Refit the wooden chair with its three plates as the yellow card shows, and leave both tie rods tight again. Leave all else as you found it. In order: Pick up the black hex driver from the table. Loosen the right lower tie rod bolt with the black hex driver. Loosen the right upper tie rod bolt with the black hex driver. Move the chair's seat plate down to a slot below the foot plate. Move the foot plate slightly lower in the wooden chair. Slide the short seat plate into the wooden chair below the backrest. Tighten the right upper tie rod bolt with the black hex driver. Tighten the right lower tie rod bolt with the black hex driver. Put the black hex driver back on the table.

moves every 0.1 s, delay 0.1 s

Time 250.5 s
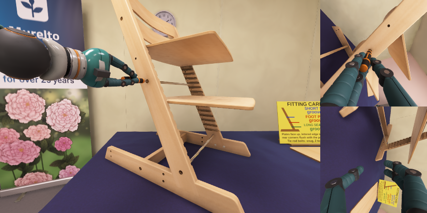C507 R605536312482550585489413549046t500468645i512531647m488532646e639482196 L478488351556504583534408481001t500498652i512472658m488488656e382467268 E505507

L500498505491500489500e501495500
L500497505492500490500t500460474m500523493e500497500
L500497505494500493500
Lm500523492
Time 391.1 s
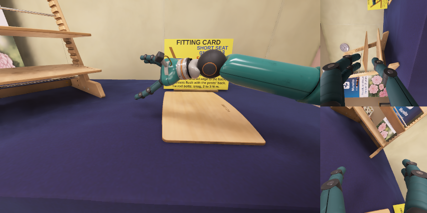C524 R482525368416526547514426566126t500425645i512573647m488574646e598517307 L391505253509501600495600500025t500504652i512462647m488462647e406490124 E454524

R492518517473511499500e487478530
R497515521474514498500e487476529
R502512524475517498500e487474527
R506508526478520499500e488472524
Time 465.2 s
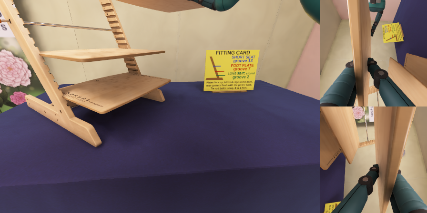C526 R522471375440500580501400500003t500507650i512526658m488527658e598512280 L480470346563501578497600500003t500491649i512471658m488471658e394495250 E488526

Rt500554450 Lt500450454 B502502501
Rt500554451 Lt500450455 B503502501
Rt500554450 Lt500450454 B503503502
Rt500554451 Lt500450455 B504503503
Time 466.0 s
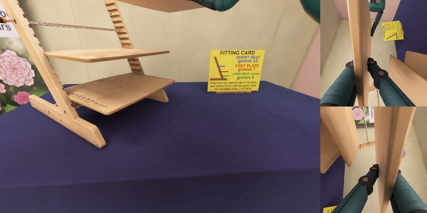C526 R522471375440500580501400500003t500507650i512527658m488527658e598512279 L480470346563501578497600500003t500491649i512471658m488471658e395495250 E488526

Rt500554450 Lt500450454 B507506504
Rt500554451 Lt500450455 B507506504
Rt500554450 Lt500450454 B507506504
Rt500554451 Lt500450455 B508506505
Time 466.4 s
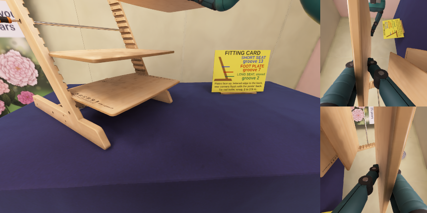C526 R522471375440500580501400500003t500507650i512526658m488527658e598512279 L480470346563501578497600500003t500491649i512471658m488471658e395495250 E488526

Rt500554450 Lt500450454 B508507505
Rt500554451 Lt500450455 B508507505
Rt500554450 Lt500450454 B508507505
Rt500554451 Lt500450455 B508507505
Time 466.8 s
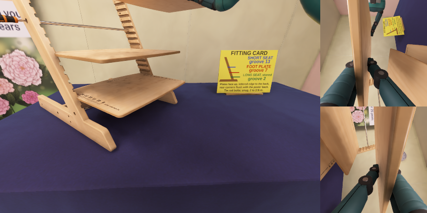C526 R522471375440500580501400500003t500507650i512526658m488527658e598512279 L480470346563501578497600500003t500491649i512471658m488471658e395495250 E488526

Rt500554450 Lt500450454 B508506504
Rt500554451 Lt500450455 B508506504
Rt500554450 Lt500450454 B508506505
Rt500554451 Lt500450455 B508506505
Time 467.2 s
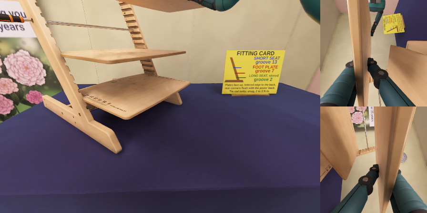C526 R522471375440500580501400500003t500507650i512526658m488527658e598512279 L480470346563501578497600500003t500491649i512471658m488471658e395495250 E488526

Rt500554450 Lt500450454 B507506504
Rt500554451 Lt500450455 B506506504
Rt500554450 Lt500450454 B506505504
Rt500554451 Lt500450455 B506505503
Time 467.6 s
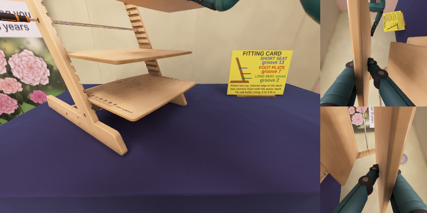C526 R522471375440500580501400500003t500507650i512526658m488527658e598512279 L480470346563501578497600500003t500491649i512471658m488471658e395495250 E488526

Rt500554450 Lt500450454 B505504503
Rt500554451 Lt500450455 B504503502
Rt500554450 Lt500450454 B503503502
Rt500554451 Lt500450455 B503503502
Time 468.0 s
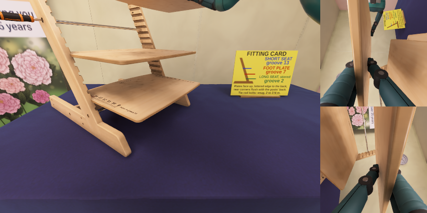C526 R522471375440500580501400501003t500507650i512527658m488527658e598512279 L480470346563501578497600500003t500491649i512471658m488471658e395495250 E488526

Rt500554450 Lt500450454
Rt500554451 Lt500450455 B501501501
Rt500554450 Lt500450454
Rt500554451 Lt500450455 B505504503
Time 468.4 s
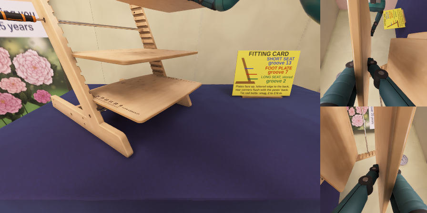C526 R522471375440500580501400501003t500507650i512526658m488527658e598512280 L480470346563501578497600500003t500491649i512471658m488471658e394495250 E488526

Rt500554450 Lt500450454 B513511507
Rt500554451 Lt500450455 B520516511
Rt500554450 Lt500450454 B520516512
Rt500554451 Lt500450455 B513511508
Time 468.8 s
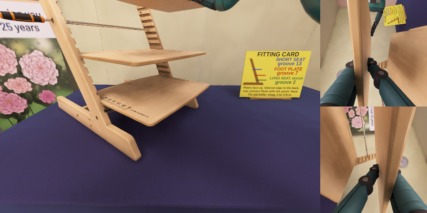C526 R522471375440500580501400500003t500507650i512527658m488527658e600512278 L480470346563501578497600500003t500491649i512471658m488471658e396495250 E488526

Rt500554450 Lt500450454
Rt500554451 Lt500450455
Rt500554450 Lt500450454
Rt500554451 Lt500450455
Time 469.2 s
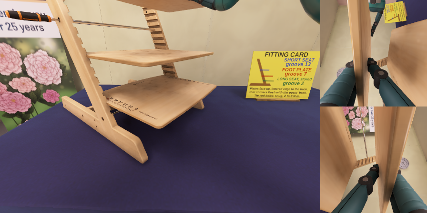C526 R522471374440500580501400500003t500507650i512527658m488527658e597512280 L480469346563501578497600501003t500491649i512471658m488471658e394495251 E488526

Rt500554450 Lt500450454
Rt500554451 Lt500450455
Rt500554450 Lt500450454
Rt500554451 Lt500450455
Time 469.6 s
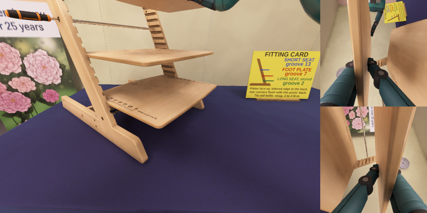C526 R522471375440500580501400500003t500507650i512527658m488527658e598512280 L480470346563501578497600500003t500491649i512471658m488471658e394495250 E488526

Rt500554450 Lt500450454
Rt500554451 Lt500450455
Rt500554450 Lt500450454 E504490
Rt500554451 Lt500450455 E513465
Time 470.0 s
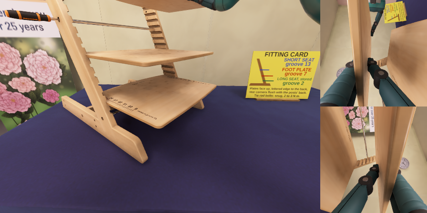C526 R522471375440500580501400500003t500507650i512526658m488527658e598512280 L480470346563501577497600500003t500491649i512471658m488471658e394495250 E488526

Rt501554450 Lt500450454 E524434
Rt501554451 Lt500450455 E532413
Rt501554450 Lt500450454 E532412
Rt501554451 Lt500450455 E524434
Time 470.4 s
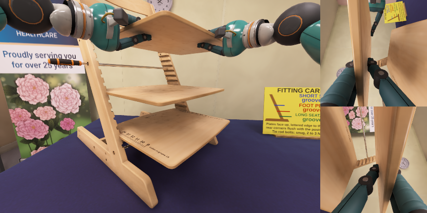C510 R537477371448500586501400500003t500507650i512527658m488527658e603518269 L493476347571501571497600501003t500491649i512471658m488471658e397501261 E494510

Rt501554450 Lt500450454
Rt501554451 Lt500450455
Rt501554450 Lt500450454
Rt501554451 Lt500450455
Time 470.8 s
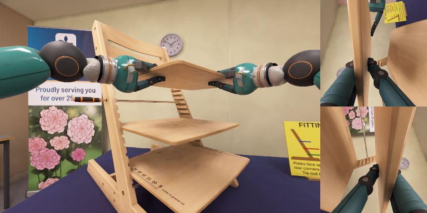C500 R546482369454500589501400500003t500507650i512527658m488527658e605522263 L500480348575501566497600501003t500491649i512471658m488471658e400505268 E497500

Rt501554450 Lt500450454
Rt501554451 Lt500450455
Rt501554450 Lt500450454
R496499500t501554451 L498499504t500450455
R494499503502499501500t501554450 L495499506t500450454
R490499507t501554451 L491500510t500450455
R486499512t501554450 L487500515501498499500t500450454
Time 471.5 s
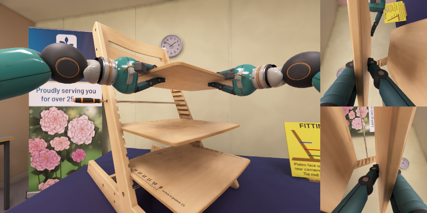C500 R546482370454500589501400500003t500507650i512526658m488527658e604523264 L500480349575501566497600501003t500491649i512471658m488471658e399505268 E497500

R483500515t501554451 L485500517t500450455
R483500515502498501500t501554450 L484500517t500450454
R486500512t501554451 L486500515t500450455
R490499508t501554450 L490499511t500450454
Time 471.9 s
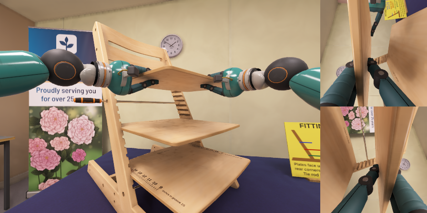C500 R540482376453500588501400500003t500507650i512526658m488527658e599521269 L494481355575502567497600501003t500491649i512471658m488471658e396499268 E497500

R493498504t501554451 L494498507t500450455
Rt501554450 Lt500450454
Rt501554451 Lt500450455
Rt501554450 L499499501t500450454
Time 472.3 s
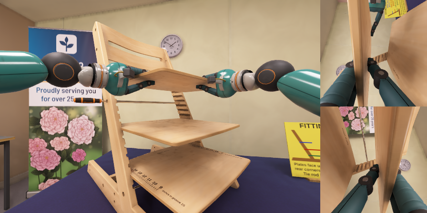C500 R537482379453500588501400500003t500507650i512526658m488527658e596520271 L492481358574502567497600500003t500491649i512471658m488471658e395495268 E497500

Rt501554451 Lt500450455
R498498499501499500500t501554450 L499499502501498498500t500450454
Rt501554451 L498499501t500450455
R496497500501499499500t501554450 L497499502500499498500t500450454
R495497501t501554451 L495498504500499498500t500450455
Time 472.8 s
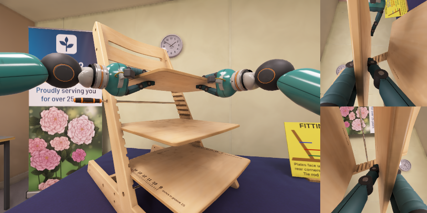C500 R537482379453501588501400501003t500507650i512526658m488527658e597520271 L492481357574501567498600500003t500491649i512471658m488471658e395497267 E497500

R494497502t501554450 L495498505t500450454
R494499503t501554451 L495500506t500450455
R495499503t501554450 L495499506t500450454
R496498502t501554451 Lt500450455
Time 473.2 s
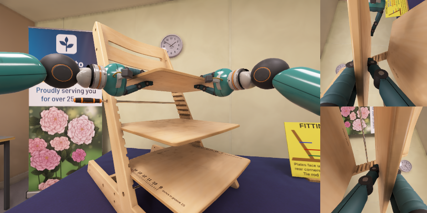C500 R535482380453502588499400502003t500507650i512526658m488527658e595518272 L490481359574501567499600499003t500491649i512471658m488471658e394495267 E497500

Rt501554450 L497498503t500450454
Rt501554451 Lt500450455
Rt501554450 Lt500450454
Rt501554451 Lt500450455
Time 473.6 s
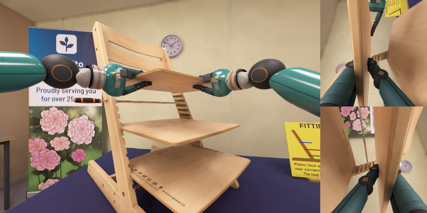C500 R535482381452502588499400501003t500507650i512526658m488527658e595518273 L489481360574501567499600499003t500491649i512471658m488471658e394493267 E497500

Rt501554450 Lt500450454
R498498500t501554451 L498499503t500450455
R496498502t501554450 L496498505t500450454
R496498502t501554451 L496498505t500450455
Rt501554450 Lt500450454
R498499499t501554451 Lt500450455
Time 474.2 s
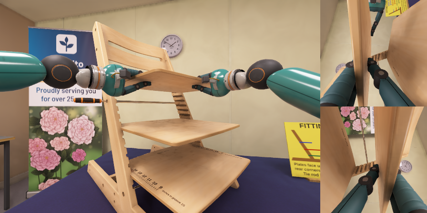C500 R534482382452502588499400501003t500507650i512526658m488527658e594518274 L489481361574501567499600499003t500491649i512471658m488471658e394491268 E497500

Rt501554450 Lt500450454
Rt501554451 Lt500450455
R498498500t501554450 L498499503t500450454
R496498502t501554451 L496499505t500450455
R493498505t501554450 L494498507t500450454
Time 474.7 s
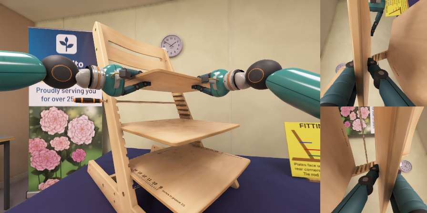C500 R534482382452502588499400501003t500507650i512526658m488527658e593518274 L488481361574501567499600499003t500491649i512471658m488471658e394490268 E497500

R489499508t501554451 L491498511t500450455
R485500512t501554450 L486499514t500450454
R479500516t501554451 L479499520t500450455
R478500522t501554450 L478500523502499499500t500450454i500555481
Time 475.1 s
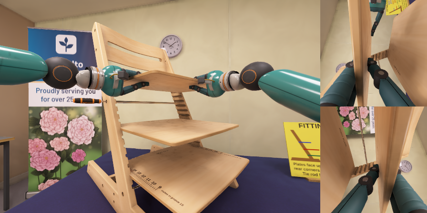C500 R531482386452501588500400501003t500507650i512527658m488527658e590516276 L486481364574501568499600500003t500491649i512471658m488471658e393477268 E497500

R479499520t501554451 L478499522t500450455
R482499516t501554450 L481499518t500450454
R487498511t501554451 L486498513
R490498508t501554450 L490499509
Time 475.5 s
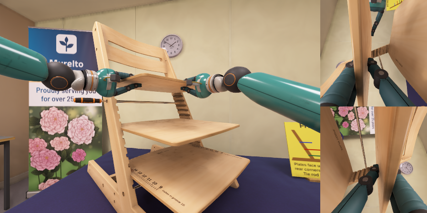C500 R523482394452500588500400500003t500507650i512527658m488527658e582512281 L478481373573501568499600500003t500491649i512471658m488472658e398464270 E497500

Rt501554451 L493499505
R497499501t501554450 L496499502501500499500
Rt501554451
Rt501554450
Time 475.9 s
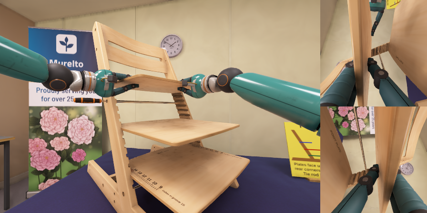C500 R521482396452501588500400501003t500507650i512527658m488527658e579510283 L476481375574501568498600500003t500491649i512471658m488472658e400462271 E497500

Rt501554451
R499498499t501554450
R498498500t501554451 L498499501
R497498502t501554450 L496499502
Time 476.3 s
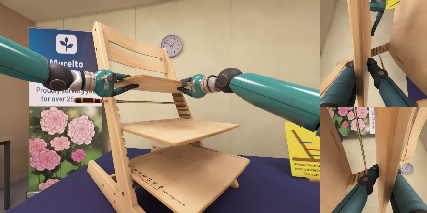C500 R521482396452501588500400501003t500507650i512527658m488527658e579510283 L475481375574501568499600500003t500491649i512471658m488472658e400462271 E497500

R495499503t501554451 L495499504
R495499504t501554450 L494499505
R495498504t501554451 L494499504
R496498503t501554450 L495499503
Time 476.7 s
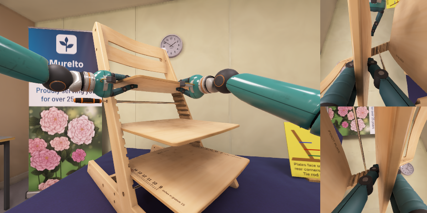C500 R519482398452500588500400500003t500507650i512527658m488527658e577509284 L474481377574501568498600500003t500491649i512471658m488472658e401462271 E497500

R497499501t501554451 L496499502
R498499500t501554450m499446481 L497499501
Rt501554451m499446481
Rt501554450m499446481
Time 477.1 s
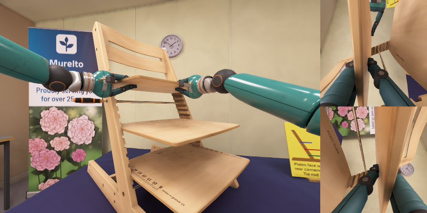C500 R518482399452500588500400500003t500507650i512527658m488527658e576508284 L473481378574501568499600500003t500491649i512471658m488472658e401462272 E497500

Rt501554451m499446481
Rt501554450m499446481 Lt500459469i500533493m500533493
Rt501554451m499446481 Lt500489494i500496500m500496500
Rt501554450m499446481 Lt500511503i500495500m500495500
Rt501554451m499446481 Li500495500m500495500
Rt501554450m499446481 Li500489499m500489499
R499498499501499501500t501554451m499446481 Lt500506501i500489499m500489499
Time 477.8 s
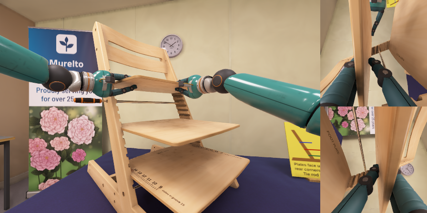C500 R518482399452501588500400500003t500507650i512527658m488527658e576508284 L473481378573501568499600500014t500498651i512467658m488467658e401462272 E497500

Rt501554450m499446481 Li500489498m500489498
Rt501554451m499446481 Li500489498m500489498
Rt501554450m499446481 Li500490497m500490497
Rt501554451m499446481 Li500490497m500490497
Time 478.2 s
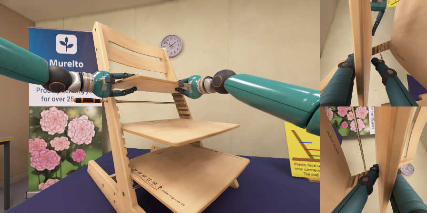C500 R518482399452500588501400500003t500507650i512527658m488527658e576508284 L473481378573500568499600501031t500503652i512455656m488456656e401463272 E497500

Rt501554450m499446481 Li500490496m500490496
Rt501554451m499446481 Li500490496m500490496
Rt501554450m499446481 Li500494497m500495497
Rt501554451m499446481 Li500500498m500500498
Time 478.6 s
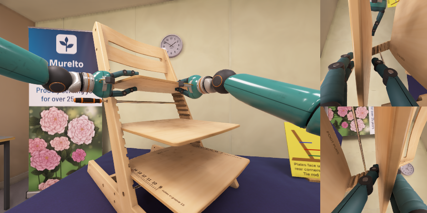C500 R518482399452500588500400501003t500507650i512526658m488527658e576508284 L473481378573500568500600501042t500504652i512444653m488445653e401463272 E497500

Rt501554450m499446481 Li500504499m500504499
Rt501554451m499446481 Li500506499m500506499
Rt501554450i499443478m499446481 L500499499i500507499m500507499
Rt501554451i499443478m499446481 Li500507499m500507499
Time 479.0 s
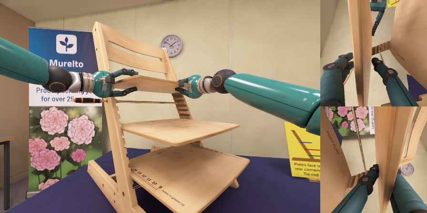C500 R518482399452500588500400501003t500507650i512526658m488527658e576508284 L473481378573500568500600501039t500504652i512447651m488448651e401463272 E497500

Rt501554450i499443478m499446481 Li500507498m500507498
Rt501554451i499443478m499446481 Li500507498m500507498
Rt501554450i499443478m499446481 Li500507498m500507498
Rt500528483i500499500m500491499 Li500507498m500507498
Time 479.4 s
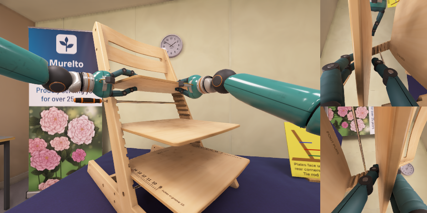C500 R518482399452500588500400501003t500507650i512526658m488527658e576508284 L473481378573500568500600501030t500504652i512456649m488457649e401463272 E497500

Rt500494501i500510500m500510500
Rt500489503i500512500m500512500
Ri500511499m500512499
R500501499t500493501i500511499m500511499
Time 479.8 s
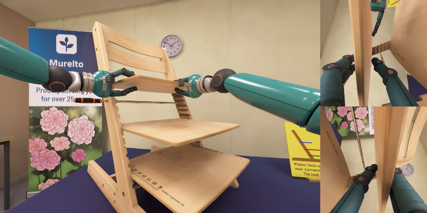C500 R518481399452500588501400500020t500499652i512535658m488535658e576507284 L473481378573500568500600501025t500504652i512462647m488462647e401463272 E497500

Rt500495500i500511499m500511499
R501503501
Rt500496500i500511498m500511498
Ri500511498m500511498
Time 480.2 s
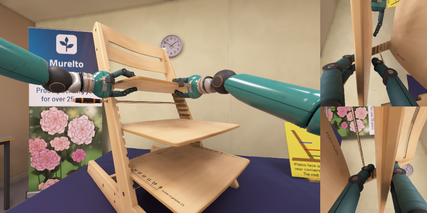C500 R518482399451499587501400500035t500493653i512545657m488544657e577508284 L473481378573500568500600501024t500504652i512462647m488462647e401463272 E497500

Ri500510497m500511498
Ri500510497m500511498
Ri500510497m500511497
Rm500510497
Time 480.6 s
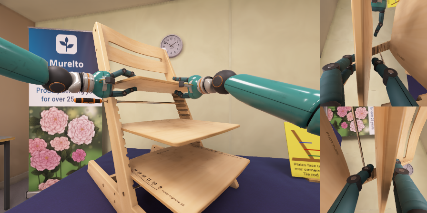C500 R518482399451499587501400500045t500492653i512553655m488554655e577508284 L473481378573500568500600501024t500504652i512462647m488462647e401463272 E497500

R501499498i500511497m500510497 L498499498
R504499493i500510497m500510497 L495499495
R508499485i500510496m500510497 L490499490
R513499476i500510496m500510496 L483499484
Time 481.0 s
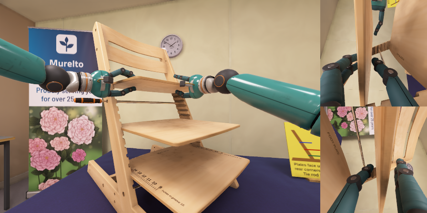C500 R519482397452499587501400500054t500492653i512563653m488561653e578509284 L471481377573500568500600501024t500504652i512462647m488462647e400463271 E497500

R517498467i500510496m500510496 L477499479
R520499460i500510496m500510496 L473498475
R523500457i500510496m500510496 L472497473
R526502456i500506497m500510496 L473497474
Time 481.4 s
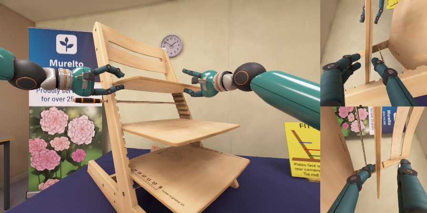C500 R528482382452499588501400500062t500492653i512572649m488569651e587518276 L461480367573500568500600501024t500504652i512462647m488462647e390461263 E497500

R528505456 L475498477
R531509456500500499500i500503498 L477499479e484492478
R532512456i500505498 L480498481e486493479
R533514455501500500500 L481497482e488494481
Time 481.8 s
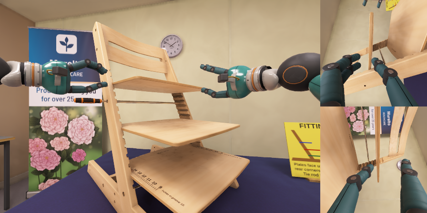C500 R541484363452500588500400500065t500492653i512573649m488575648e602527263 L450480357573500568500600501024t500504652i512462647m488462647e380459252 E497500

R533516457 L481499483
R531519460i500503498m500502499 L483498484
R527525466 L486498486
R521534476 L489499490
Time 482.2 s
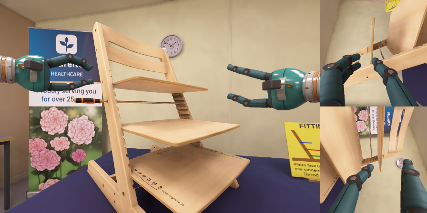C500 R555492344453499588500400499066t500492653i512575648m488575648e616532242 L442479350573500568500600501024t500504652i512462647m488462647e375457244 E497500

R515543486i500505498 L494499494
R509551494 L497499498
R505556499500501500500
R504558501i500503498
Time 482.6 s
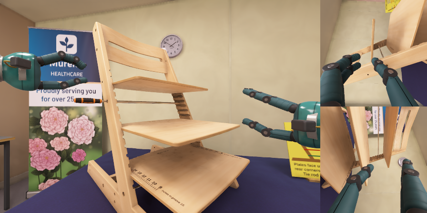C500 R561512339453499588501400499067t500492653i512576648m488575648e621536225 L440479347573500568500600501024t500504652i512462647m488462647e373456240 E497500

R503558502
R504557502 L500500500
R504555501i500504498
R504552501
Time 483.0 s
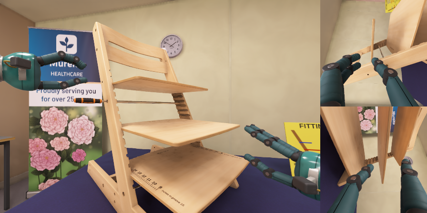C500 R562537339453498588501400499065t500492653i512573649m488575648e620538219 L440479347573500568500600501024t500504652i512462647m488462647e373456240 E497500

R503546502i500506497
R503539502i500504498
R502530501
R502520500
